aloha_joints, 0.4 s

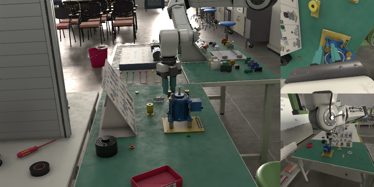R joints 38 90 -116 127 74 -69 -23, 737 104 887, 0 0 -100, -91 -41 0, 25. Torso joints 449. Base. Camera 866 1382 1369, 0 -93 -36, -100 2 -5
[0.668, 1.576, -2.019, 2.210, 1.294, -1.210, -0.398, 0.26, 0.449, 0.000, 0.000, 0.000]

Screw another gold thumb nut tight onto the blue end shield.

[0.621, 1.648, -2.097, 2.199, 1.308, -1.103, -1.300, 0.26, 0.458, 0.000, 0.000, 0.000]
